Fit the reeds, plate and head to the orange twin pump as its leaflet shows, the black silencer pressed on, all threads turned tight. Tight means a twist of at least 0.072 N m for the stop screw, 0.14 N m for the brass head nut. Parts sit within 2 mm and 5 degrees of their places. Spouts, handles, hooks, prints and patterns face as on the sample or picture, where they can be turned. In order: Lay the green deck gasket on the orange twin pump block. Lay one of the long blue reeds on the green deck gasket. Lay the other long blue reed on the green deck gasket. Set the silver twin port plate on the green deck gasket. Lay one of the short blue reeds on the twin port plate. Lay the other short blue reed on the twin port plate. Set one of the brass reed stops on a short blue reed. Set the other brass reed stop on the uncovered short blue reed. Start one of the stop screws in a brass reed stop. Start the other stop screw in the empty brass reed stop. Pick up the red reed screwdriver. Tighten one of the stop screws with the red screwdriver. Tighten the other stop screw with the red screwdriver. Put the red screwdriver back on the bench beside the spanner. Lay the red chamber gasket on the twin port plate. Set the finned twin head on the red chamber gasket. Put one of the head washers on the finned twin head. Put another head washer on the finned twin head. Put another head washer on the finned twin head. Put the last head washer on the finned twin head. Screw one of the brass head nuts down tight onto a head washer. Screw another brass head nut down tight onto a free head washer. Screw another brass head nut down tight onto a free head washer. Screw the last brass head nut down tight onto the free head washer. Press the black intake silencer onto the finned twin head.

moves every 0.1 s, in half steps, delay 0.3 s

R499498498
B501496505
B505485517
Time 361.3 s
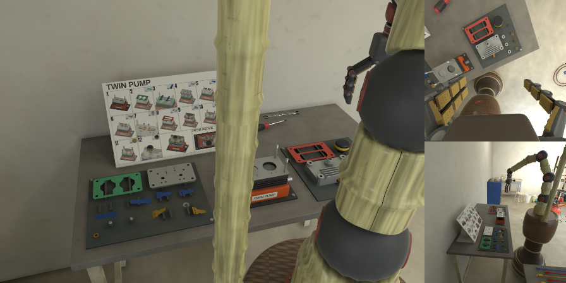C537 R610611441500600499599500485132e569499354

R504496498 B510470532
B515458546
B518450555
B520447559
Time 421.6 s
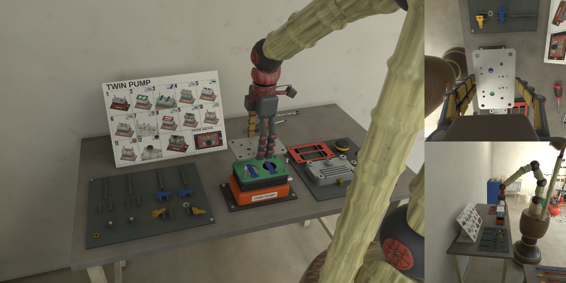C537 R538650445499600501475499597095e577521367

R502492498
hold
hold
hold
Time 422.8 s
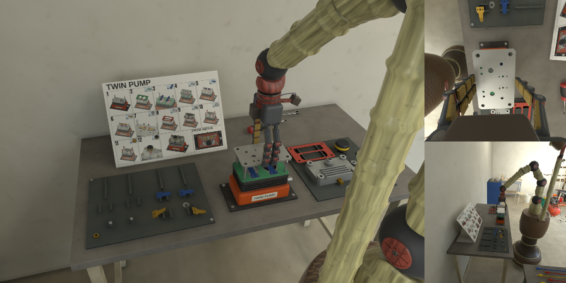C537 R540655445500600500475500597095e576522369

R502504498
R502504500
R502504500
R502502500
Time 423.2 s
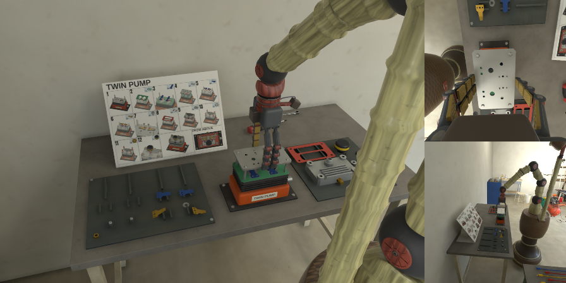C537 R540657445500600500475500597095e576523371

R502502498
R502504498
R502504498
R504504499
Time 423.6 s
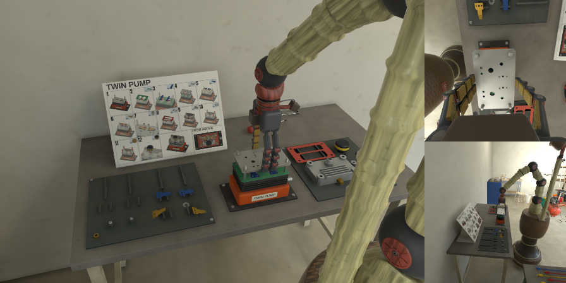C537 R540660445500600500475500597095e575523372

R504504497
R502504498
R502504498
R502504500
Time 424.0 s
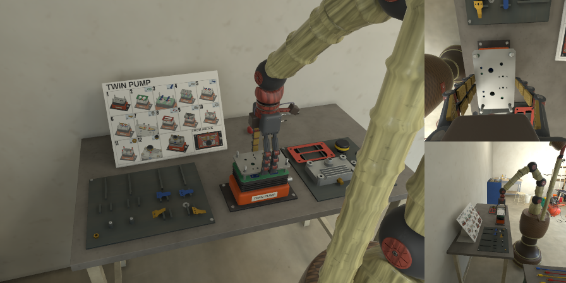C537 R540662445500600500475500597095e574524373

R502504500
R502504498
R502504498
R502504498
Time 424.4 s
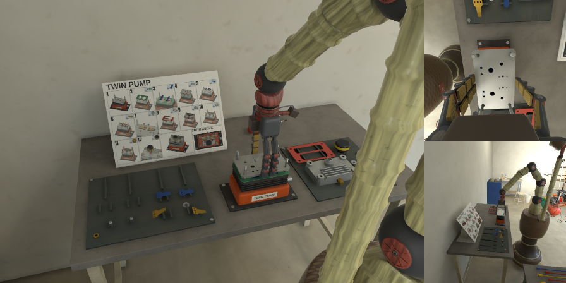C537 R540665445500600500475500597095e574525374

R502502500
R502500500
R504498499
hold
